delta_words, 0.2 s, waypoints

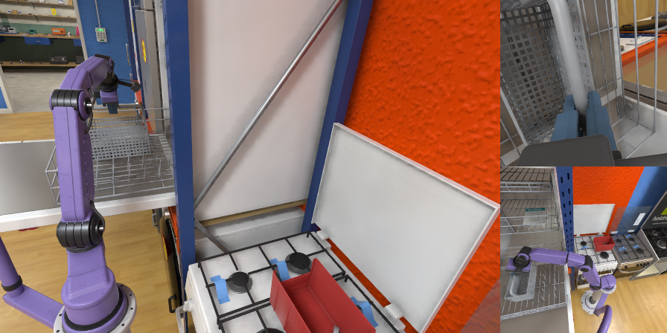R -481 326 990, -23 81 54, -33 -58 74, 11. Camera 769, 3 47 88, 100 -7 0

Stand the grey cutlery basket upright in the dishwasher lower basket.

R right 1 down 19 away 3 tipaway 0 close 11
